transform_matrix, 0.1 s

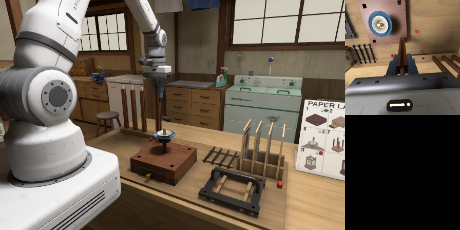R 562 48 296, 0 1 -100, -2 100 1, 20. Base. Camera -166 -444 482, 83 48 -30, 50 -87 -2
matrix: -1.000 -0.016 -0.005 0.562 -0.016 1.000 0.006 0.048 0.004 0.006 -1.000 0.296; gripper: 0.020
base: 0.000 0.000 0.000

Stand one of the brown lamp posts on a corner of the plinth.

matrix: -1.000 -0.016 -0.005 0.562 -0.016 1.000 0.006 0.048 0.004 0.006 -1.000 0.290; gripper: 0.000
